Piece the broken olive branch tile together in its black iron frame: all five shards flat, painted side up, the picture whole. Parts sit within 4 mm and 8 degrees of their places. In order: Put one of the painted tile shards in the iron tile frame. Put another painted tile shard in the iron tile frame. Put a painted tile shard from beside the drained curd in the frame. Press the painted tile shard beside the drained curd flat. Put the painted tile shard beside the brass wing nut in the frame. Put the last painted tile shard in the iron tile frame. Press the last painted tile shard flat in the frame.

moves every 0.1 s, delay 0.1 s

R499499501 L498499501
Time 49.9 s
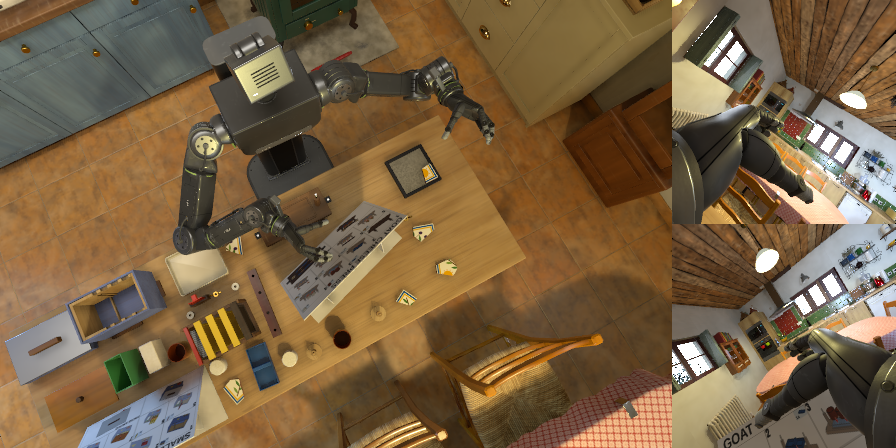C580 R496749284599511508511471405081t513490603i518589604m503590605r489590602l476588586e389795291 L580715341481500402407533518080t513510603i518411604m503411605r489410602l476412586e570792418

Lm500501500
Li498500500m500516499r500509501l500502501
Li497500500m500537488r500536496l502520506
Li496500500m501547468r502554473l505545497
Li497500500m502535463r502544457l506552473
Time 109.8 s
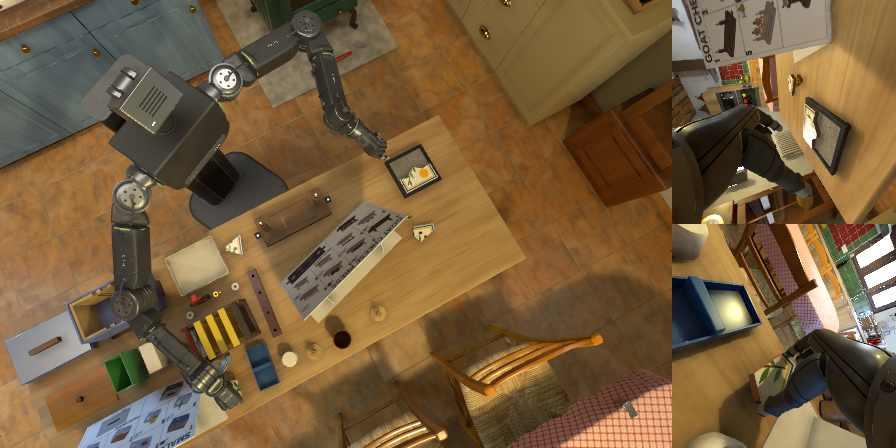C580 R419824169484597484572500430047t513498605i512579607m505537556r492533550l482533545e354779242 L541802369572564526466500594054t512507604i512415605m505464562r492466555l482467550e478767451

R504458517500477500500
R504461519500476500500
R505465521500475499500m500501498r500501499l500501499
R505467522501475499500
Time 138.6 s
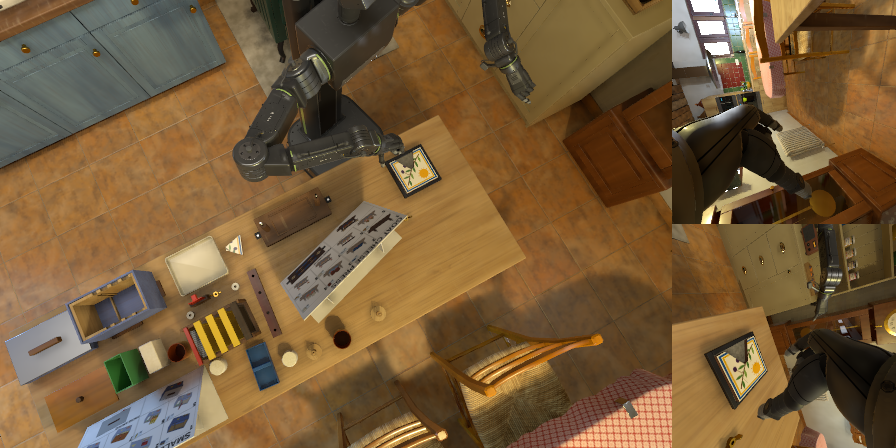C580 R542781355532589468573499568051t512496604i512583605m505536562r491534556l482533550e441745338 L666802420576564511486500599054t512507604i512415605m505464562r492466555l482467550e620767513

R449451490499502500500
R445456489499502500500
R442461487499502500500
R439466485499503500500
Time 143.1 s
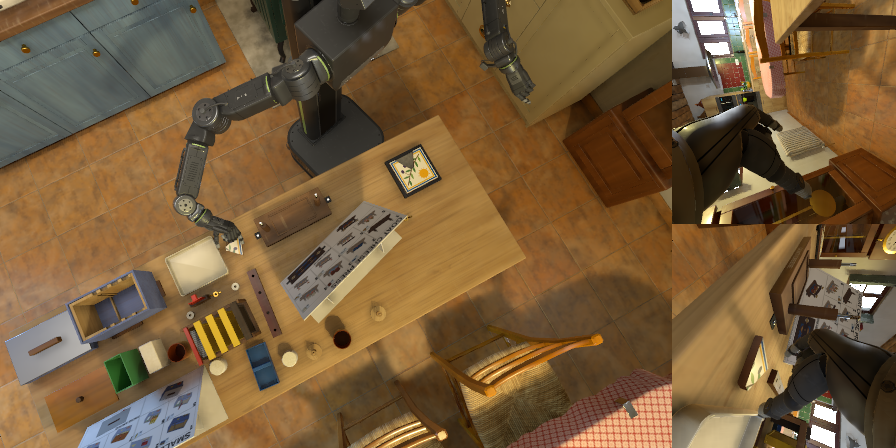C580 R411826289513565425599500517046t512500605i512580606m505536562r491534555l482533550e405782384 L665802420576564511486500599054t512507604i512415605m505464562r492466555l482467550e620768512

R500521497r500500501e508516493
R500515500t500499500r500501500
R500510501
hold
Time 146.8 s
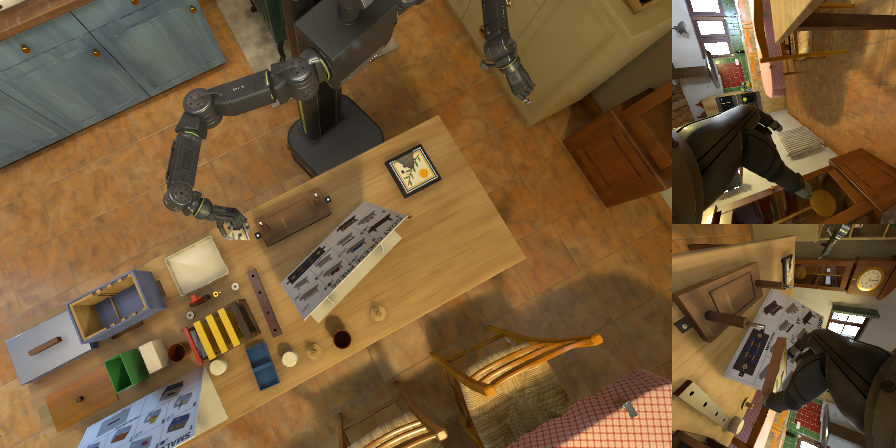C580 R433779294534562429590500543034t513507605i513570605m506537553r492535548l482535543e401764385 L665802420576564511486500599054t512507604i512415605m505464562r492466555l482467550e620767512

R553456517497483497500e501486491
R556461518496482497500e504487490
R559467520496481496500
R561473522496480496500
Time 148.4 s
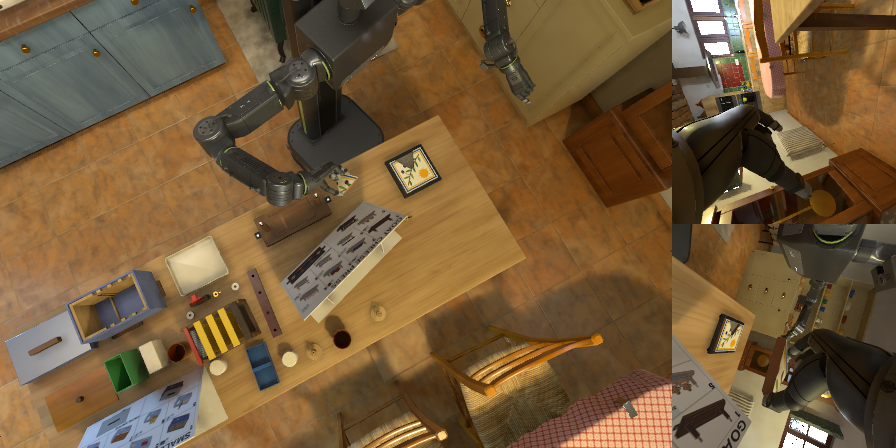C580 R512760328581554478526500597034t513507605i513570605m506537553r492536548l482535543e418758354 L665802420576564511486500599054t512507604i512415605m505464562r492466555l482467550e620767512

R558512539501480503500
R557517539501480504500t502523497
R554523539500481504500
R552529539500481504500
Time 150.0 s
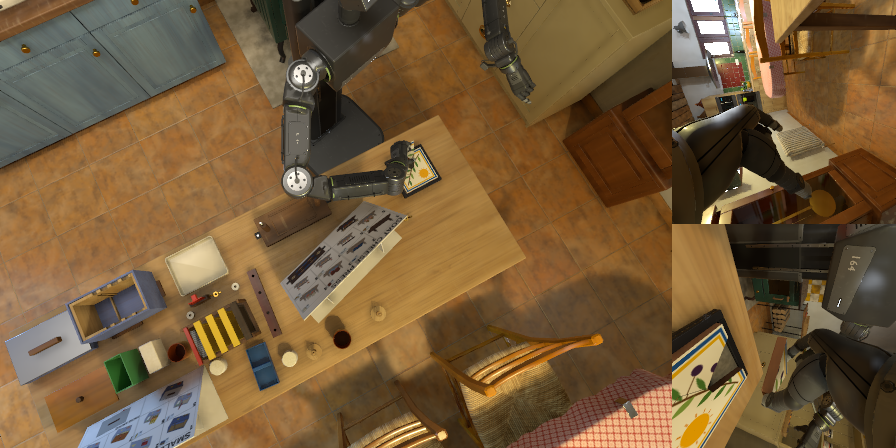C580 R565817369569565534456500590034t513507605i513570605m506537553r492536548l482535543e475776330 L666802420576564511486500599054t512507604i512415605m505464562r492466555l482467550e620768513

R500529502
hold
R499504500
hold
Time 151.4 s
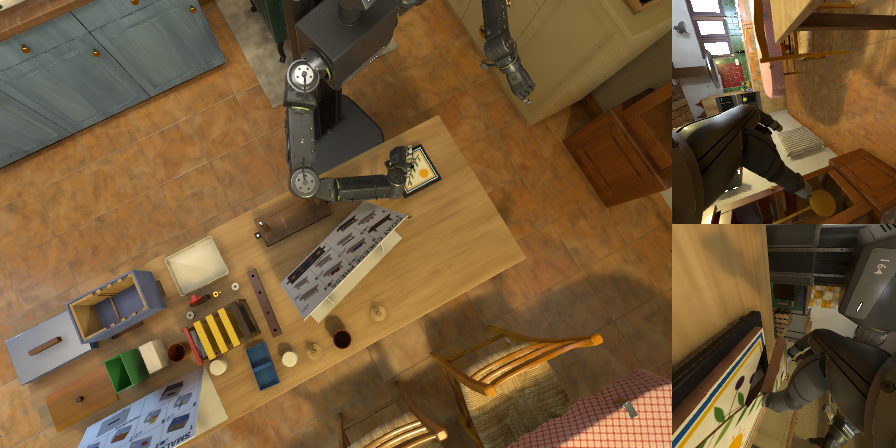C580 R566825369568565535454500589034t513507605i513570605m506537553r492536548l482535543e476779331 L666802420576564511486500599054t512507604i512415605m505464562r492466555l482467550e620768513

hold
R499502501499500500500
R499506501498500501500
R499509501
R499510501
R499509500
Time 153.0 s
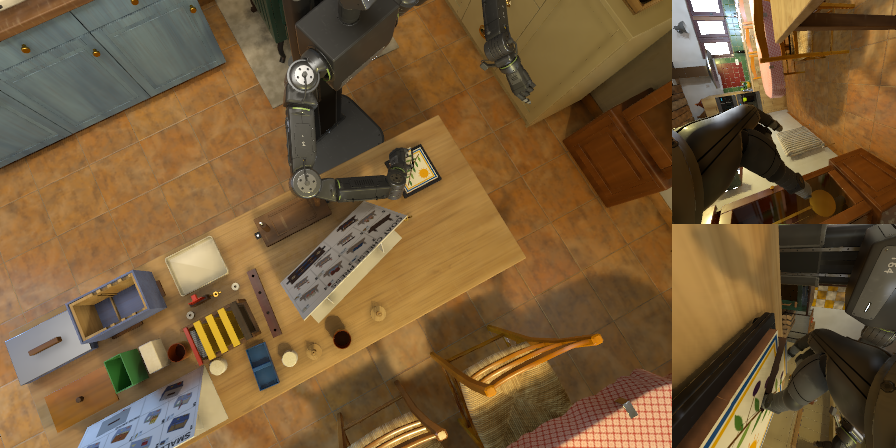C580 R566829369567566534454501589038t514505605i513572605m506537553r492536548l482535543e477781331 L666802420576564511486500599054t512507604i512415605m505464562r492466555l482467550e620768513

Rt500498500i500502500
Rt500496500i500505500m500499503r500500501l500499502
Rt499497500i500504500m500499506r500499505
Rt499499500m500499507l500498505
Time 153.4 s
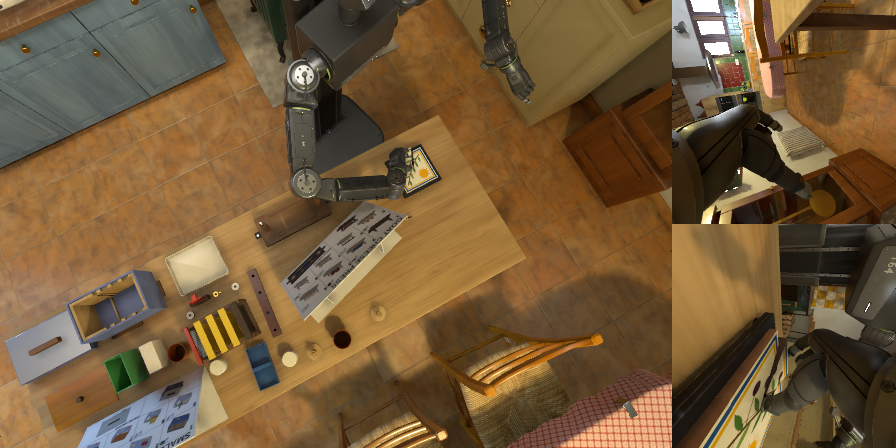C580 R566829369567566534454501589043t513501605i513577605m506536557r492535550l482534545e477781331 L666802421576564511486500599054t512507604i512415605m505464562r492466555l482467550e620768513

Rm500500505r500499503l500499503
Rm500500504r500500502l500500503
hold
R498498501497500498500r500500502
R497497500492500496500r500499502l501499502
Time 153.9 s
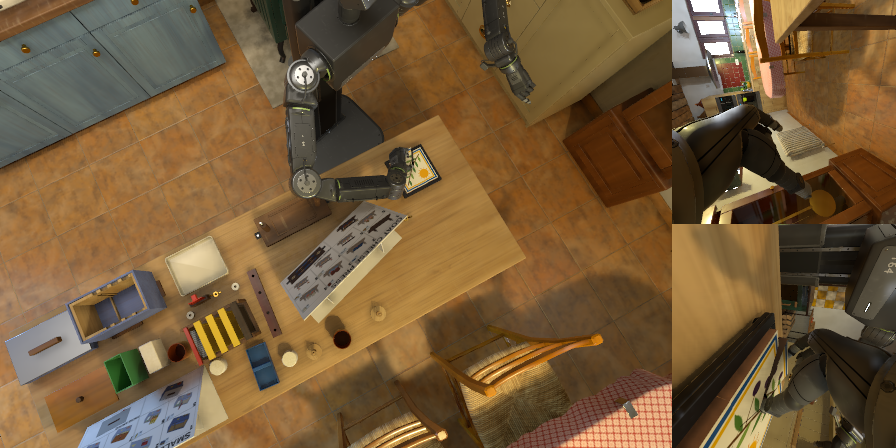C580 R566829369567566534454501589043t513501605i513577605m506536562r492534553l481534548e477781331 L666802420576564511486500599054t512507604i512415605m505464562r492466555l482467550e620768513

R496495500488500494500r500499502
R495495500486500493500
R496495499488500493500
R499497496
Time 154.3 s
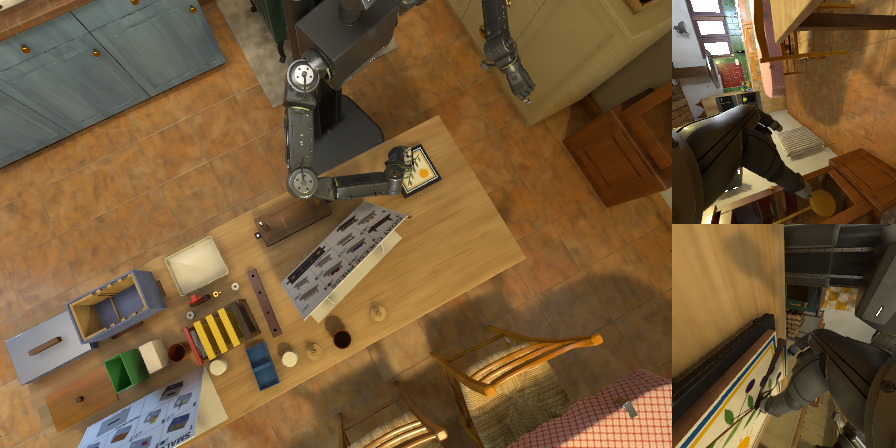C580 R565828369571565526455515588043t513501605i513577605m506536562r492533555l482533550e474778330 L666802421576564511486500599054t512507604i512415605m505464562r492466555l482467550e620768513

R502499493496500498500
R504500492
R504500492
R504500492
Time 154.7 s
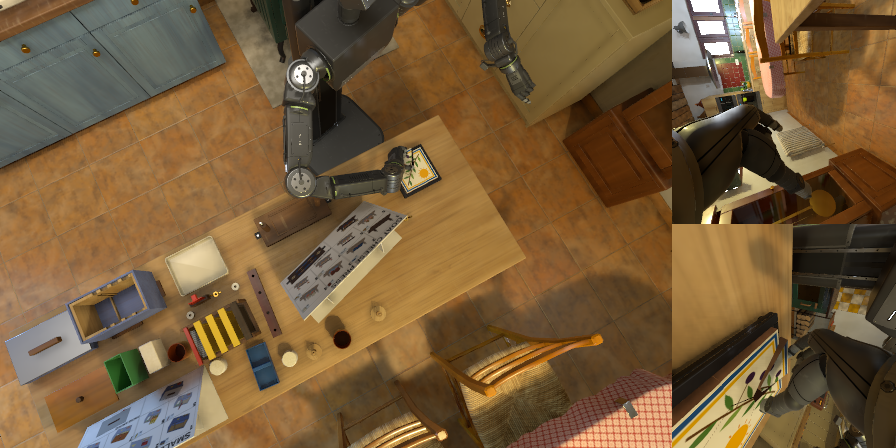C580 R566827366573564522455521587043t513501605i513577605m506536562r492533555l482533550e474778330 L666802420576564511486500599054t512507604i512415605m505464562r492466555l482467550e620768513

R503500492e506499500
R503500493e505498500
Re504499500
R500500498
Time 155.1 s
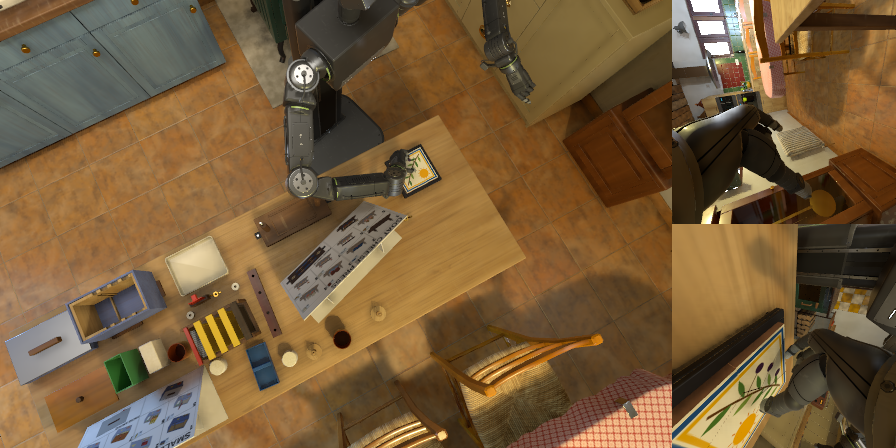C580 R567827364573564523455521587043t513501605i513578605m506536562r492533555l482533550e475777330 L666802421576564511486500599054t512507604i512415605m505464562r492466555l482467550e620767513

hold
hold
R497499503t500496500i500501501
R496496506t500491500i500507500
R495485507t500490499i500510498
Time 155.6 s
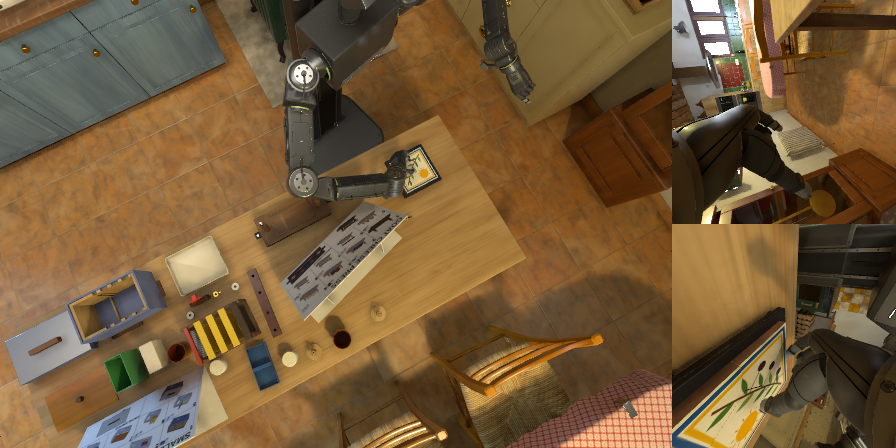C580 R567827364573564522455521587049t513497605i513582606m506536562r492533555l482533550e475777330 L666802420576564511486500599054t512507604i512415605m505464562r492466555l482467550e620767513

R496471504501501500500i500507498
R494455499502503500500i500502499e490478496
R491444494503506501500
R485439488504509501500
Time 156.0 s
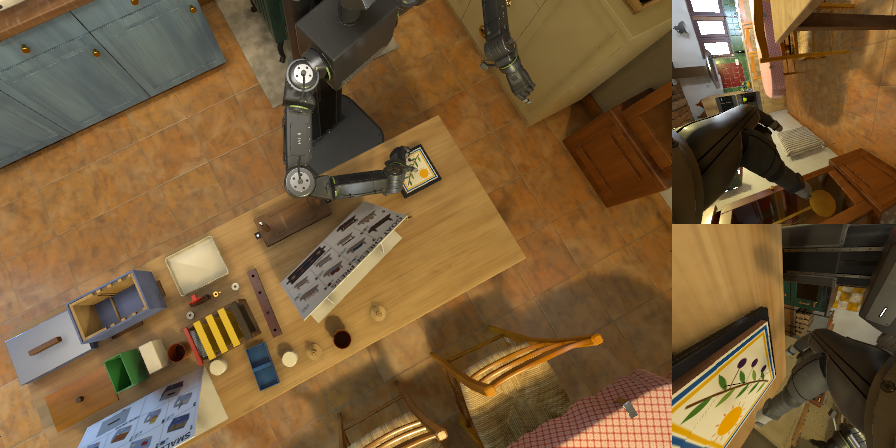C580 R566818364574564521457520588057t512491604i513585605m506536562r492533555l482533550e472772329 L666802420576564511486500599054t512507604i512415605m505464562r492466555l482467550e620768513

R479438483505512502500i500503499
R471446476507515502500
R465457471508518502500e453484508
R461473466510521501500e447489513
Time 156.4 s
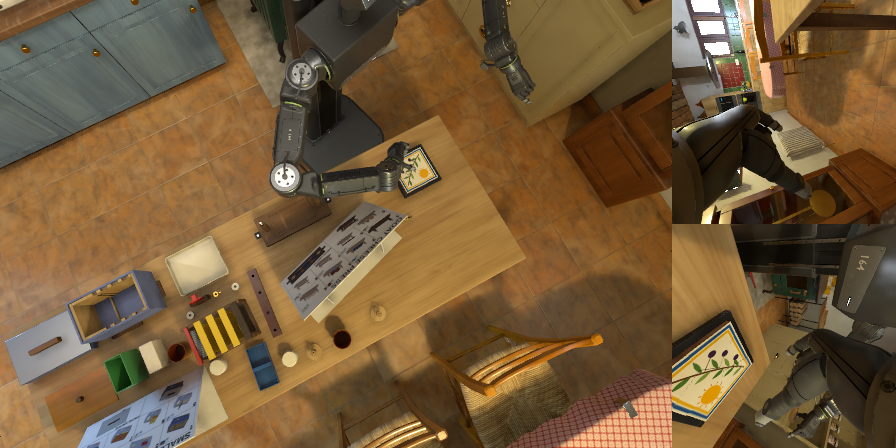C580 R557797357575565513473513595058t512491604i513586605m506536562r492533555l482533550e459765330 L666802421576564511486500599054t512507604i512415605m505464562r492466555l482467550e620768513

R461487466510522500500
R465501470509520500500
R472510477508517500500
R483510486505511500500
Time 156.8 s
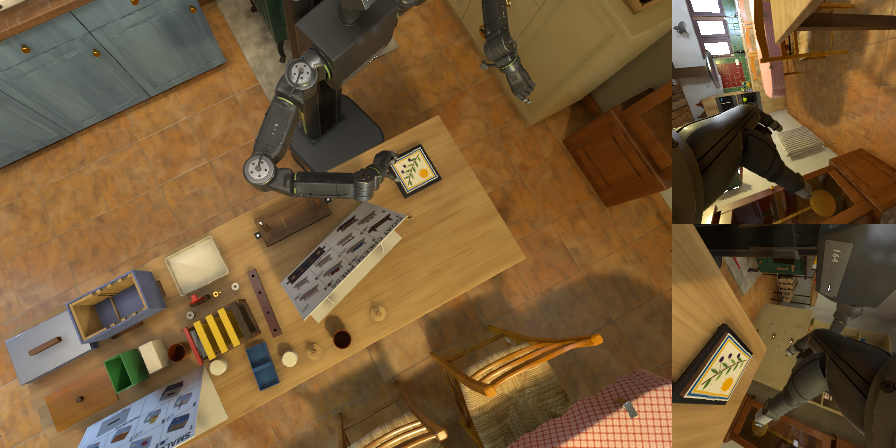C580 R547794347577564503493503600058t512491604i513586605m506536562r492533555l482533550e443764336 L665802420576564511486500599054t512507604i512415605m505464562r492466555l482467550e620768513

R492506493
R497502498
hold
hold
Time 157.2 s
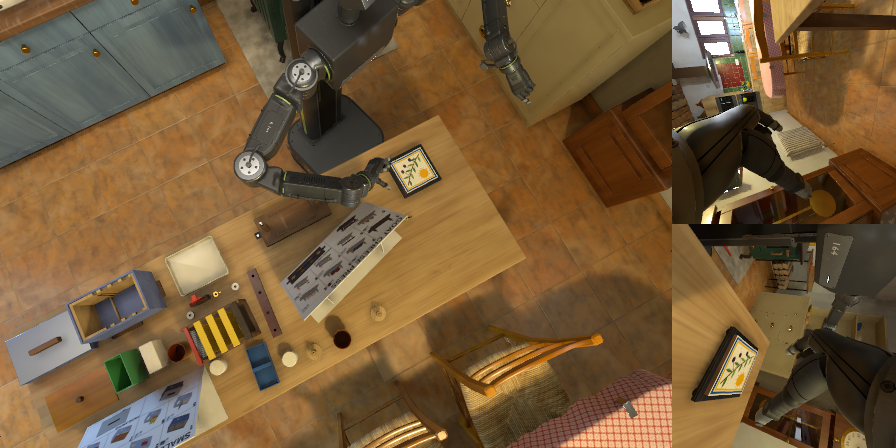C580 R544797344577564500500500600058t512491604i513586605m506536562r492533555l482533550e441764337 L666802420576564511486500599054t512507604i512415605m505464562r492466555l482467550e620768513

hold
hold
hold
hold
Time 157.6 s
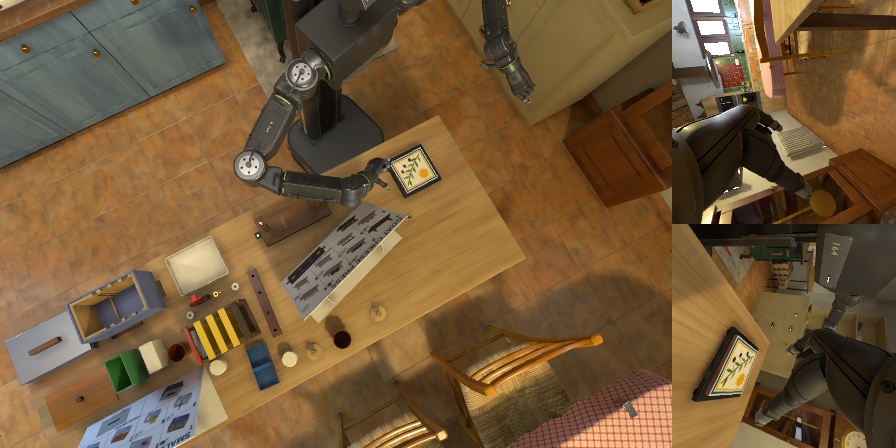C580 R544797344577564500500500600058t512491604i513586605m506536562r492533555l482533550e441764337 L666802420576564511486500599054t512507604i512415605m505464562r492466555l482467550e620768513

hold
hold
hold
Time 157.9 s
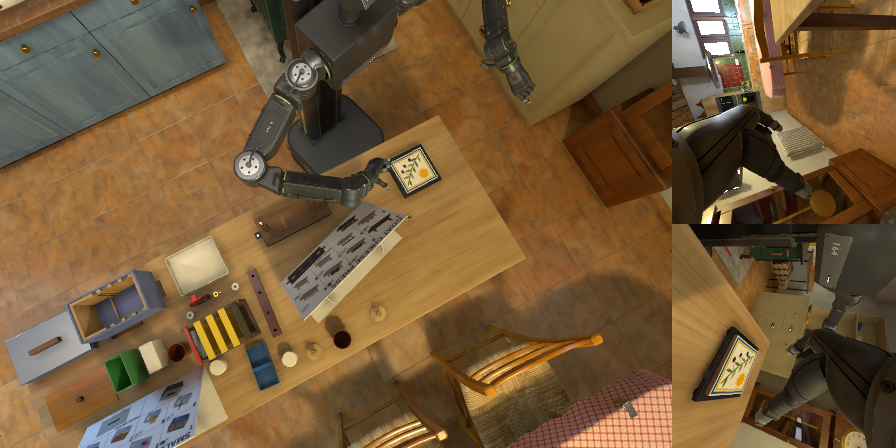C580 R544797344577564500500500600058t512491604i513586605m506536562r492533555l482533550e441764337 L666802420576564511486500599054t512507604i512415605m505464562r492466555l482467550e620768513

hold
hold
hold
hold
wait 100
done
